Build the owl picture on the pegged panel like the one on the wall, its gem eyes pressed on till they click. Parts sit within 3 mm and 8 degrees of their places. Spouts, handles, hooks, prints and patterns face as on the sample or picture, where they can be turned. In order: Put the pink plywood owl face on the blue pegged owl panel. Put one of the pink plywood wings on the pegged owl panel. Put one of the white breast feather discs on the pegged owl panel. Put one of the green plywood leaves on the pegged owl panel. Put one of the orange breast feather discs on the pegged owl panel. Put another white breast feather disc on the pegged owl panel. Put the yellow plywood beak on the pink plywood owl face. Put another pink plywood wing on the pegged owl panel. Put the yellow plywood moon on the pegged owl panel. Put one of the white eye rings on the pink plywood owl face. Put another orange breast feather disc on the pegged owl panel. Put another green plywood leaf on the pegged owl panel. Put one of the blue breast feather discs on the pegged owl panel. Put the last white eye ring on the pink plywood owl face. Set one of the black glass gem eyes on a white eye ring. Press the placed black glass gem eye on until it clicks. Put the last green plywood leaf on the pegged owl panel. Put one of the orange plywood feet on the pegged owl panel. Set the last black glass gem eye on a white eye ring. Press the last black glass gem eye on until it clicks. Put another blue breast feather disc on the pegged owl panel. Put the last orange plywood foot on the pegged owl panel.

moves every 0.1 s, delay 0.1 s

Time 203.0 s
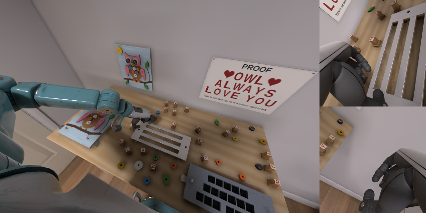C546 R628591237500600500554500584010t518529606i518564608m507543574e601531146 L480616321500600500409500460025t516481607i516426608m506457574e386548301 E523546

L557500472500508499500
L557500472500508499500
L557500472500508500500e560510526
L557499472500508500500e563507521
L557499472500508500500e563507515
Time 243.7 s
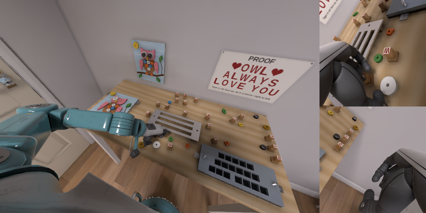C546 R628591237500600500554500584010t518529606i518564608m507543574e601531146 L491621306501600500414501449027t516482607i516424608m507457574e397574302 E523546

L503516499
L503524499
L501527500
L500521500500500501500
L500512500
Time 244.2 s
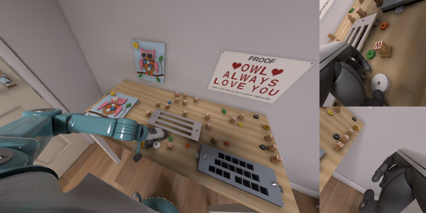C546 R628591237500600500554500584010t518529606i518564608m507543574e601531146 L492630306500600500414501449027t516482607i516424608m507457574e398578300 E523546

hold
L500502500
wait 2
Lt501497500i500503500
Lt501495500i500505500
hold
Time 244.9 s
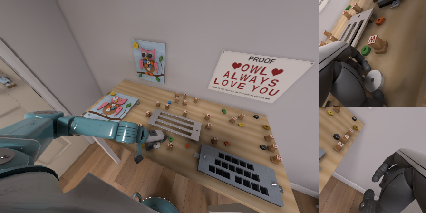C546 R628591237500600500554500584010t518529606i518564608m507543574e601531146 L492633306500600500414500449025t516481607i516426607m507457574e398579299 E523546

L500500500i500505500
Lt499503500i500501500
Lt499501499i500502499m500500499
Lt500497499i501503499m500500497
Lt501495498i501504498
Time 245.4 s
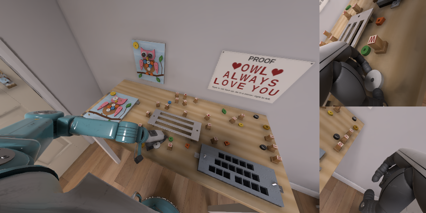C546 R628591237500600500554500584010t518529606i518564608m507543574e601531146 L492633305500600500414500449022t516480606i517430607m507457574e398579299 E523546

Lm500500497
Lt501494499i501506499m500500497
Lm500500497
Lm500500497
Lm500500497
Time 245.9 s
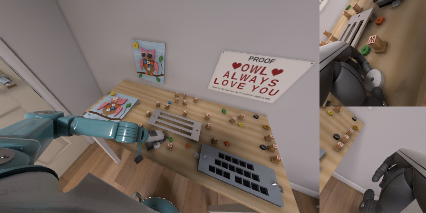C546 R628591237500600500554500584010t518529606i518564608m507543574e601531146 L492633305500600500414500449019t517478606i517430607m507456569e398579299 E523546

L500499500
L500492500m500500497e499494504
L499483502
L494473508500499500500
L487467516500497500500m500499498
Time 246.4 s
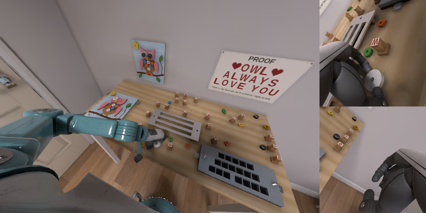C546 R628591237500600500554500584010t518529606i518564608m507543574e601531146 L492630306500600500414500449019t517477607i517430608m507456565e398577301 E523546

L477469527500495500500
L468476537500494500500
L464486544499493500500
L462495546499492500500
L461499547500492500500
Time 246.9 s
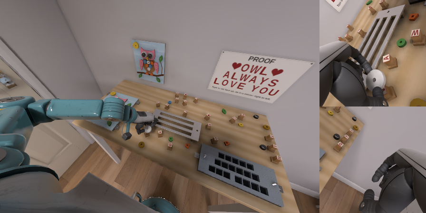C546 R628591237500600500554500584010t518529606i518564608m507543574e601531146 L479617321500600500419500441020t517477607i517430608m507455563e387562298 E523546

L461500547501492500500
L461500547501492500500
L461501546500492500500
L462500547500492500500
L462500547501492500500
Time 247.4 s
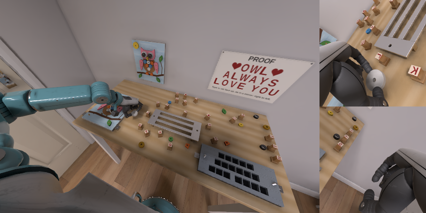C546 R628591237500600500554500584010t518529606i518564608m507543574e601531146 L458616346500600500429500430020t517477607i517430608m507455563e380554293 E523546

L461500546501492501500
L461500546500492501500
L463500545500493500500e508502510
L466502542501493500500
L473507532501494501500
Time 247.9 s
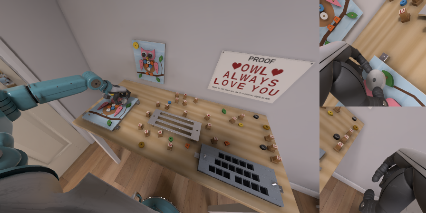C546 R628591237500600500554500584010t518529606i518564608m507543574e601531146 L438616370500600499439500421020t517477607i517430608m507455563e381554295 E523546

L482513521500496501500
L491513510
L497510503
hold
L500502500
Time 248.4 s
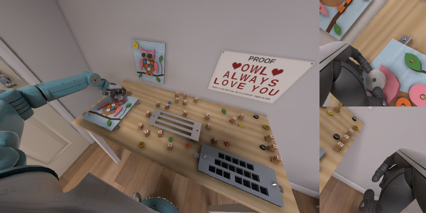C546 R628591237500600500554500584010t518529606i518564608m507543574e601531146 L430621380500600500444500417020t517477607i517430608m507455563e385557298 E523546

hold
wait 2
L500501500
L500502500
L500503500
L500503500
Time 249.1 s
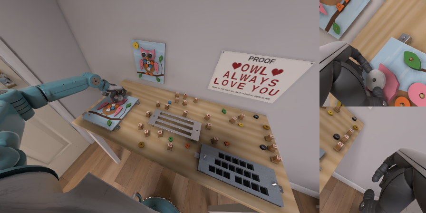C546 R628591237500600500554500584010t518529606i518564608m507543574e601531146 L430622381500600500444500417020t517477607i517430608m507455563e385558298 E523546

L500504500
L500505500
L501507500
L500507500
L500507500
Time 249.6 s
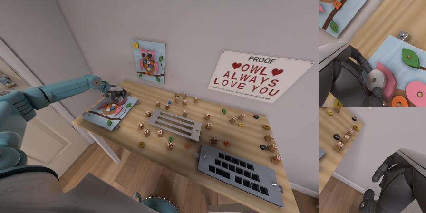C546 R628591237500600500554500584010t518529606i518564608m507543574e601531146 L430625381500600500444500417020t517477607i517430608m507455563e386559299 E523546

hold
hold
hold
Lt501496499i500504498
L501500500t500499500i500502500
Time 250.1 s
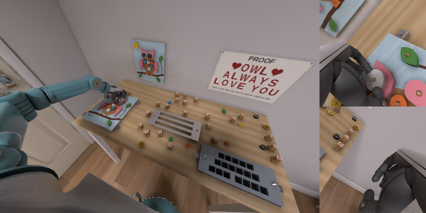C546 R628591237500600500554500584010t518529606i518564608m507543574e601531146 L429626381500600500444500417019t517477606i517430608m507455563e386559299 E523546

L501499500t500501500i500499500
L501497500t500502500
L500494500t500503500i500498500
L499491500t500503500i500497500
L499493500i500496500m500501504
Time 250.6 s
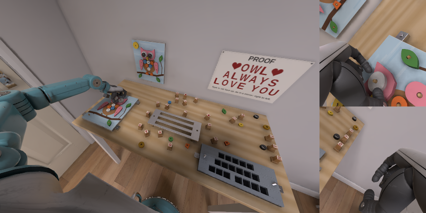C546 R628591237500600500554500584010t518529606i518564608m507543574e601531146 L430624381500600500444500417023t517480607i517429608m507455563e386559299 E523546

Lm500500506
Li500499500m500500506
Li499500500m500500506
Lm500500505
L500496500m500501504
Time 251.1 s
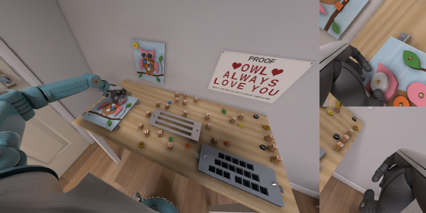C546 R628591237500600500554500584010t518529606i518564608m507543574e601531146 L430623381500600500444500417025t517481607i517426608m507456571e385558298 E523546

L500491500
L500487500
L500485500m500500501
L500488500
L500493500
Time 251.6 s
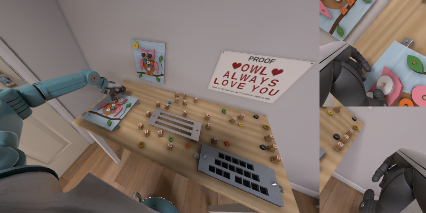C546 R628591237500600500554500584010t518529606i518564608m507543574e601531146 L430617381500600500444500417025t517481607i516426608m507457574e385556298 E523546

hold
hold
hold
B502497500
B506488500
B510475499
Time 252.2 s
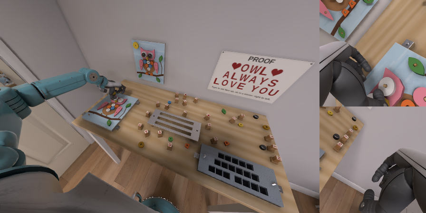C546 R629591237500600500554500584010t518529606i518564608m507543574e601531146 L430616381500600500444500417025t517481607i516426608m507457574e384556298 E523546

L503499500500500500500 B515462499
B519453499
B521447499
B522445498
B522446498
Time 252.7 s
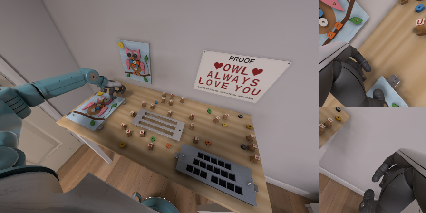C546 R628591237500600500554500584010t518529606i518564608m507543574e601531146 L430616381500600500444500417025t517481607i516426608m507457574e384556298 E523546

B520451499
B517458499
B512468499
B507480499
hold
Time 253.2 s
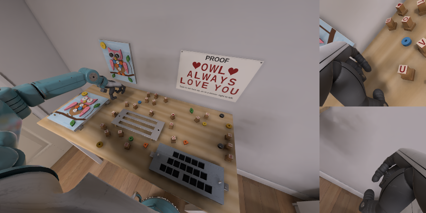C546 R628591237500600500554500584010t518529606i518564608m507543574e599531146 L429616380500600500444500417025t517481607i516426608m507457574e382556298 E523546

hold
hold
hold
hold
hold
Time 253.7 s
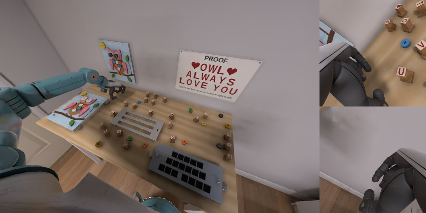C546 R628591237500600500554500584010t518529606i518564608m507543574e600531146 L430616381500600500444500417025t517481607i516426608m507457574e384556298 E523546

hold
L507500496t500497500i500504500
L517500491500499500500t500495500i500505500
L529500484
L540500478500499500500i500502500
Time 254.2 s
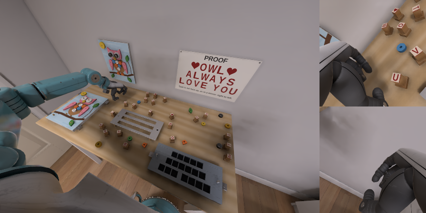C546 R628591237500600500554500584010t518529606i518564608m507543574e601531146 L434616378500600500445500417020t517478607i517429608m507457574e384556298 E523546

L549500472500498500500
L555500469500498500500t500501499i500502499
L558500468500498500500t500499499i500504498m500500498
L558500468500498500500t500501500i500501500m499500500
L558500468499497499500t501499501i500498501e525516517
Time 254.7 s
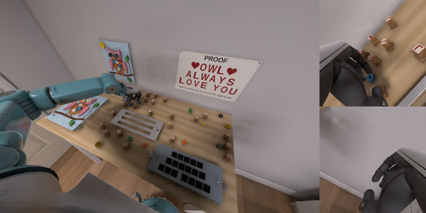C546 R628591237500600500554500584010t518529606i518564608m507543574e601531146 L462616363500600500447500415016t517476606i517433607m507457573e388560300 E523546

L558500468m500500501e531517519
L558500468500498500500e537519519
L557500468500498500500
L557500468500498500500
L558500468500498500500
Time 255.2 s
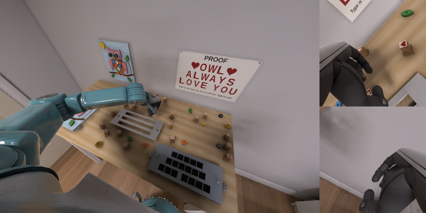C546 R628591237500600500554500584010t518529606i518564608m507543574e601531146 L492616346500600500451500413017t517475607i517430608m506457574e405569310 E523546

L558500468500498500500
L558500468500498500500e560513508
L557500468500498500500e562509504
L557499469500498500500e563508498
L558500468500498500500e563506493
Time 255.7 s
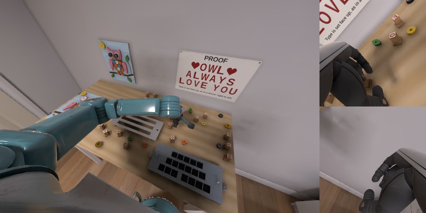C546 R628591237500600500554500584010t518529606i518564608m507543574e601531146 L523616329500600500454500411017t517475607i517430608m506457574e436578315 E523546

L558500467500498500500e563503488
L558500467500498500500e562501483
L557499468500498499500e560496479
L556500469500498499500e557482482
L552501470e553469484
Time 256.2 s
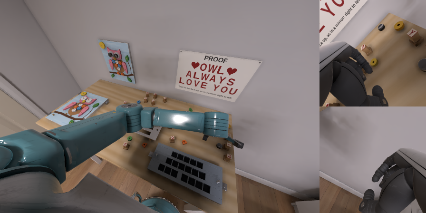C546 R628591237500600500554500584010t518529606i518564608m507543574e601531146 L553616312500600499458499409017t517475607i517430608m506457574e469579307 E523546

L540506477501499499500e541474485
L527511485500499499500e526490484
L513512493
L504509498
L500506500
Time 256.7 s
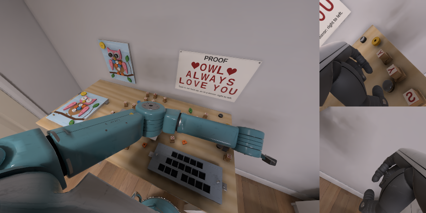C546 R628591237500600500554500584010t518529606i518564608m507543574e601531146 L569620303500600500460500408017t518475607i517430608m506457574e488570299 E523546

hold
hold
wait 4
L499500499
hold
hold
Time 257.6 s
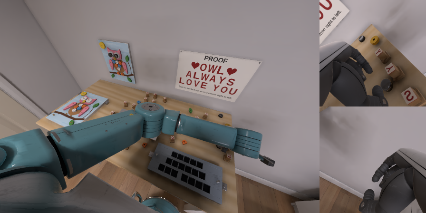C546 R628591237500600500554500584010t518529606i518564608m507543574e601531146 L569621303500600500460500408017t518475607i517430608m506457574e487571299 E523546

hold
L501507502
L502515504
L502524503
L502527501
L501521500501500500500
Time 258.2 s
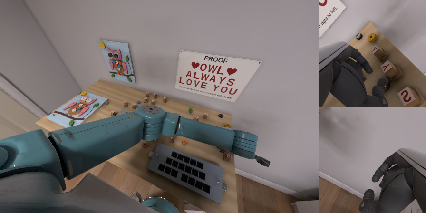C546 R628591237500600500554500584010t518529606i518564608m507543574e601531146 L569627304500600500460500408017t518475607i517430608m506457574e487574298 E523546

L500512500
L500505500
hold
hold
Lt500497500i500503500
Lt500495500i500505500
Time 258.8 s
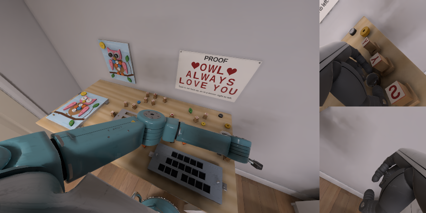C546 R628591237500600500554500584010t518529606i518564608m507543574e601531146 L570633304500600500460500408017t518475607i517430608m506457574e488576296 E523546

Li500505500
Li501505500
Lt499502499i500501499
Lt500499498i501503498m500500498
Lt501496497i501505497m500500497
